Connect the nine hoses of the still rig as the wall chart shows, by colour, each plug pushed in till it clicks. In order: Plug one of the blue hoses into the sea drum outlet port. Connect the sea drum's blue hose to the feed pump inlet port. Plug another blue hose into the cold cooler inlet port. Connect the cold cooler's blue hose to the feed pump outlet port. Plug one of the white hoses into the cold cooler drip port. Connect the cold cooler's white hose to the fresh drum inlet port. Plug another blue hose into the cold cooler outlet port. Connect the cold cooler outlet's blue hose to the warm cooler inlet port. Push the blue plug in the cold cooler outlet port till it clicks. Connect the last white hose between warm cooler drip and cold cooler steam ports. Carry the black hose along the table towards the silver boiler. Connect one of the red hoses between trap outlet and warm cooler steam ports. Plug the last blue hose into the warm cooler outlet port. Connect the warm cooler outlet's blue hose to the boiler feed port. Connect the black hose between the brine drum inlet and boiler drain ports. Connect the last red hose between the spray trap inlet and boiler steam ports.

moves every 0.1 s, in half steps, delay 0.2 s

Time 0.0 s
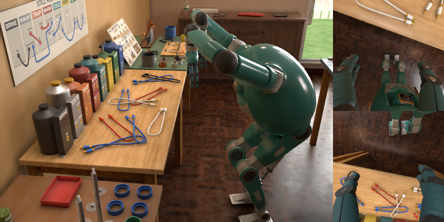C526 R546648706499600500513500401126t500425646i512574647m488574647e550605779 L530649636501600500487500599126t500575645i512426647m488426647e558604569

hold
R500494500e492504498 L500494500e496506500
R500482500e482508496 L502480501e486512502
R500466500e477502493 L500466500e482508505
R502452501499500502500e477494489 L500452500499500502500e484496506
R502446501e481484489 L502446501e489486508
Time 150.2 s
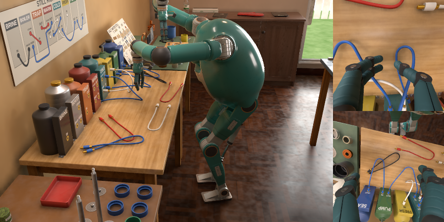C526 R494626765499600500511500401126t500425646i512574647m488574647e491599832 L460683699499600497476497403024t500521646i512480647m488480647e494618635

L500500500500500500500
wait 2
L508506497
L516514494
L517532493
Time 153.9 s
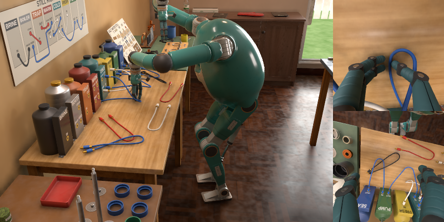C526 R494626765499600500511500401126t500425646i512574647m488574647e491599832 L457697693499600497476497403010t500514646i512486646m488487646e495625631

Lt500495500i500504500m500505500
Lt500494500i500504500m500505500
Lt500493499i500505500m500506499
Lt500498499i500505500m500507499
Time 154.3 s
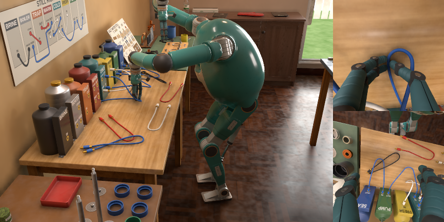C526 R494626765499600500511500401126t500425646i512574647m488574647e491599832 L457697693499600497476497403003t500510646i512490647m488491647e495625631

Li500506499m500503499
Li500507499
Li500507499
L499502497i500507499
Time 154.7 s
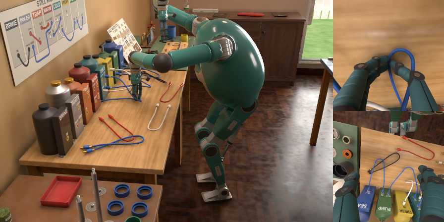C526 R494626765499600500511500401126t500425646i512574647m488574647e491599832 L457697693499600497476497403002t500511647i512493647m488491648e495625631

L501490498t500493497i500504498m500505498
L507474499t500487494i500508496m500509496
L527454500502494501500t500481491i500512493m500514494
L548444501502486501500t500481491i500514493
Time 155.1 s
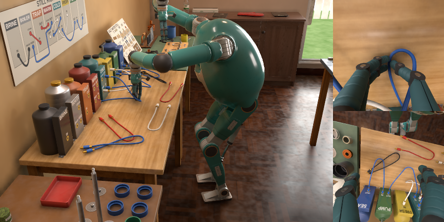C526 R494626765499600500511500401126t500425646i512574647m488574647e491599832 L457694692499600497476497403001t500511647i512494648m488492647e496624631

L555440505500470500500m500514494
L551444509500454500500i500513494
L537458511500442500500
L523474511500438500500e498480504
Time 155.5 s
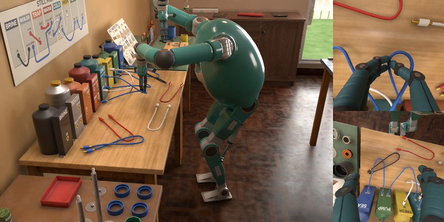C526 R494626765499600500511500401126t500425646i512574647m488574647e491599832 L468682693499600498498498400000t500510646i512494647m488492647e498618626

L512488508501436498500e496486507
L502496505501436498500
L497504505501434498500
L493512505500434500500
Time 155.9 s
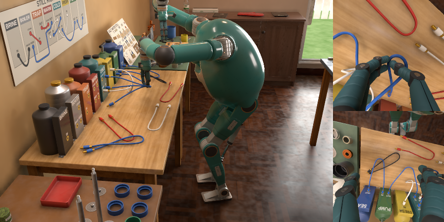C526 R494626765499600500511500401126t500425646i512574647m488574647e491599832 L471678695501600497545497411000t500510646i512495647m488492647e498615627

L489518504500436500500
L486524502500434500500
L480532504500434500500e496514509
L475542506500438500500e493518514
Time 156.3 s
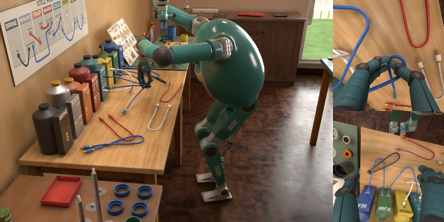C526 R494626765499600500511500401126t500425646i512574647m488574647e491599832 L469681696502600498582497443000t500510646i512495647m488492647e497617629

L470552507500460500500e489526517
L469556509
L479536512501514503500
L490520511501534503500
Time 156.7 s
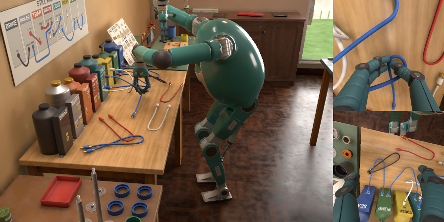C526 R494626765499600500511500401126t500425646i512574647m488574647e491599832 L463692698504600499596496471000t500510646i512495647m488492647e494623633

L498514508500532500500
L499512506500522500500
L499508502
L500506500
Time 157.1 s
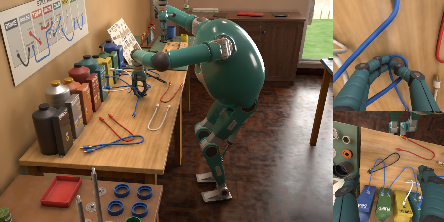C526 R494626765499600500511500401126t500425646i512574647m488574647e491599832 L462696700503600498587497451000t500510646i512495647m488492647e493625635

hold
L500500500
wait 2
Lt500485493i500509495m500511495
Lt500498497i500497499m500499498
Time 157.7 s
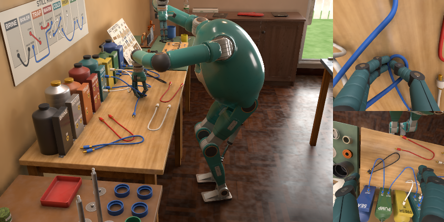C526 R494626765499600500511500401126t500425646i512574647m488574647e491599832 L461696700503600498587497451000t500510646i512495647m488492647e493626635

Lt500513499i500483500m500486499
Lt500518499i500479500m500481499
Lt500520500i500479500m500481499
Lt500516500i500489500m500489500
Lt500511500m500496500
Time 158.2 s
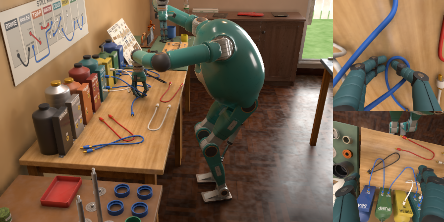C526 R494626765499600500511500401126t500425646i512574647m488574647e491599832 L461696700503600498587497451024t500521645i512480647m488479646e493626635

Lt500507500
L500498500
L500494500t500497500i500503500m500503500
L500486500t500489498i500508498m500507498
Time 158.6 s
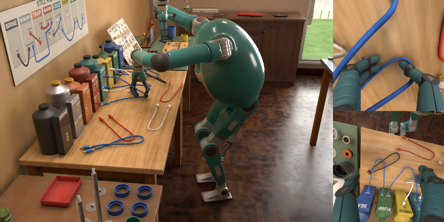C526 R494626765499600500511500401126t500425646i512574647m488574647e491599832 L461696700503600498587497451044t500534645i512473646m488472646e493625635

L500476500t500496500i500499500m500500501
L500470500t500500501i500500501m500500501
L500466500t500501501i500495501m500497501
L500468500500502500500
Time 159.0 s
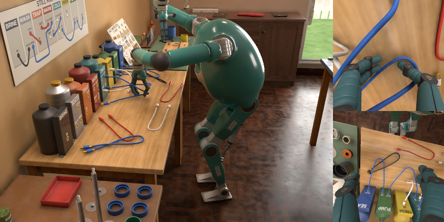C526 R494626765499600500511500401126t500425646i512574647m488574647e491599832 L461692700502600498587497451035t500528644i512477646m488475646e493623635

L500474500
L500486500t500499500
hold
L500500500
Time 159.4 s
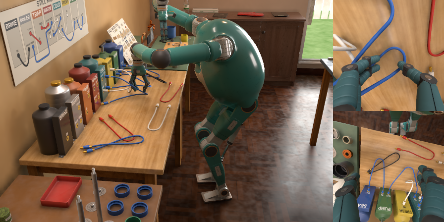C526 R494626765499600500511500401126t500425646i512574647m488574647e491599832 L461687700502600498586497450038t500529645i512473647m488473647e494621634

hold
hold
hold
L500500500
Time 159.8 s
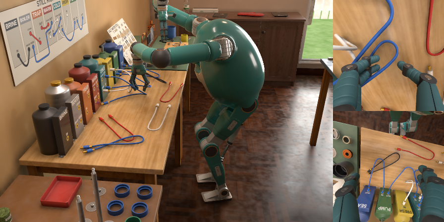C526 R494626765499600500511500401126t500425646i512574647m488574647e491599832 L461686700502600498586497450038t500528645i512473647m488473647e493620634

Rt500503500i500497500m500497500 L500498500t500497500i500503500m500503500
R495508488500504500500t500512500i500489500m500489500e498494495 L500486504t500496500i500505500m500505500
R485516475500510500500i500488500m500488500e496486489 L501468507t500496500
R477526460500520500500t500510499i500489499m500489499e494478481 L499448502t500500501i500501500m500501500
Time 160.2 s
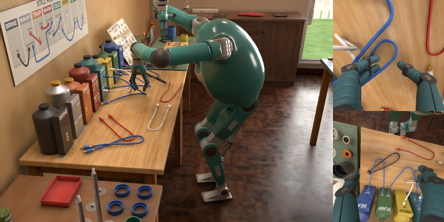C526 R494626765499600500511500401126t500426646i512573647m488573647e491599832 L461686700502600498586497450037t500528645i512473647m488474647e494620634

R470534447498530499500t500507499i500490499m500490499e485484468 L495438488500498500500t500496499i500503499m500503499
R468538442498538499500t500506500i500489500m500489500e474500458 L483452452498494499500t500498500i500502500m500502500
R467538439499542502500t500506500i500488500m500488500 L470472416498492499500t500495498i500503499m500503499
R467540439499544502500t500506500i500487500m500487500 L464490396498488499500t500491497i500507498m500507498e534486445
